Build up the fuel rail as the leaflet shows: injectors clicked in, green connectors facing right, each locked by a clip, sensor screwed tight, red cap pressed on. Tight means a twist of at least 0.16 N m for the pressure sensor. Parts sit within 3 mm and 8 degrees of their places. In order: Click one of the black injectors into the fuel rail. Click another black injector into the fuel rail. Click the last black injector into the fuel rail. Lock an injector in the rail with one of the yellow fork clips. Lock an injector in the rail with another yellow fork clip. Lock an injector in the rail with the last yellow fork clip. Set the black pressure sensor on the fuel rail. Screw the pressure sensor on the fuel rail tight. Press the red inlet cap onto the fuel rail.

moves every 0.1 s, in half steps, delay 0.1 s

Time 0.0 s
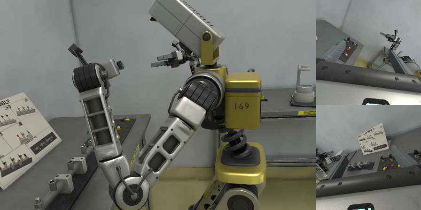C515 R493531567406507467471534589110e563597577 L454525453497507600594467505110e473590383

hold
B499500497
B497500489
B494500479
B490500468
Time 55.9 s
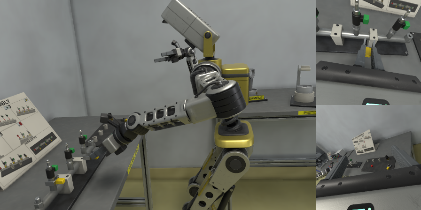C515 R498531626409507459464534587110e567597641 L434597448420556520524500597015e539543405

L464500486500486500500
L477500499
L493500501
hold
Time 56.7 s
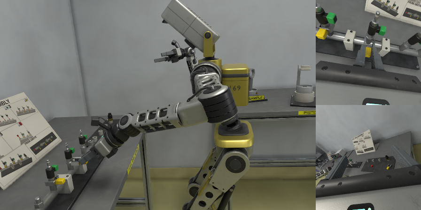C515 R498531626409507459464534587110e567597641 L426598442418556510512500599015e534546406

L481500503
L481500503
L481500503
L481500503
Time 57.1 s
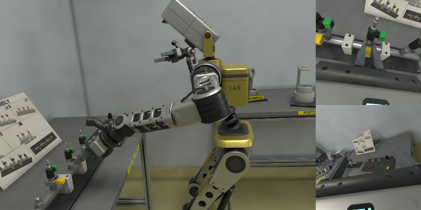C515 R498531626409507459464534587110e567597641 L422598443418556510512500599015e529546406

L481500503
L483500502
L479500503501500501500
L479500503
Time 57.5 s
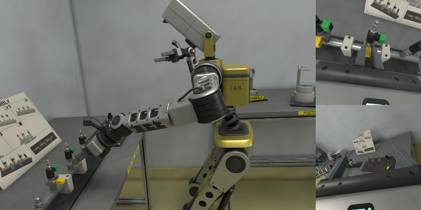C515 R499531626409507459464534587110e567597641 L421598443418557510512500599015e527546406

hold
hold
L490500501
L499500501501500501517
L500500500
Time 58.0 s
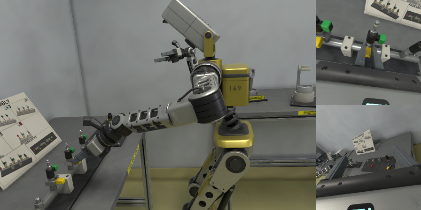C515 R498531626409507459464534587110e568597641 L421598443418556510512500599015e527546406

hold
hold
L506498500
L524490503500504500500
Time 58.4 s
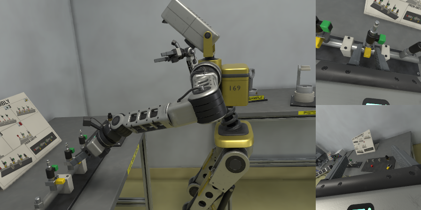C515 R498531626409507459464534587110e567597641 L420598443418556510512499599032e527546406

L542482511500510500500
L545486545499520499500
L537494585499530499500
L529500605500534497500
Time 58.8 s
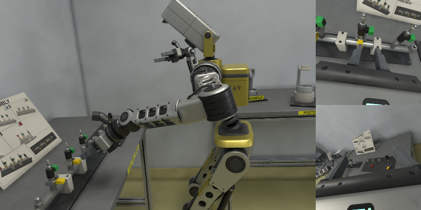C515 R498531626409507459464534587110e567597641 L429595450420557519523500597032e533545406

L524504612499532496500
L523506613499528496500
L520506613499526499500
L519506612499524499500
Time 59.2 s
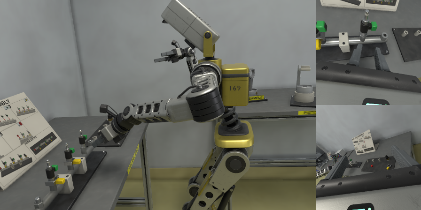C515 R498531626409507459464534587110e567597641 L434596475428559536545500590032e526545406

L519506612497522497500
L517506610497520497500
L519506609500516497500
L519504609500514497500e413508547
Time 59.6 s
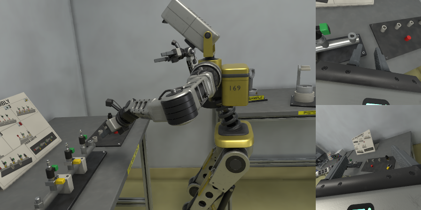C515 R498531626409507459464534587110e567597641 L437597500435561546558500581032e509548411

L519504609497512497500
L517504607497510497500
L519506609499508499500
L519504609499506499500e422518587
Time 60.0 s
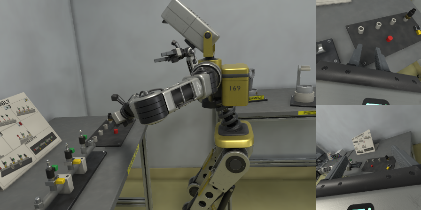C515 R498531626409507459464534587110e567597641 L441598524441563551565500576032e490550424

L519504606497504497500e429512598
L519504606e437510604
L519504606499500499500
L518504605497496497500
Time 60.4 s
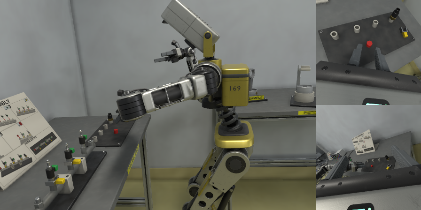C515 R498532626409507459464534587110e567597641 L445599548443564551567500574032e473554445

L516506606497494497500e468512621
L516508606499494499500e480508622
L516508606499492499500
L515512604499488499500
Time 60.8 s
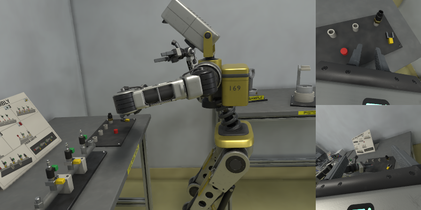C515 R498531626409507459464534587110e567597641 L448600569442566548564500577032e466557472

L514514600499486499500
L509518588497484497500
L505522573497480497500
L498526549500478497500
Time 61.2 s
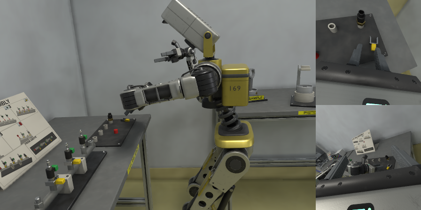C515 R498531626409507459464534587110e567597641 L450604593439569539554500584032e468560498

L492526531500480497500
L492516512500488500500
hold
L500502500500500500500
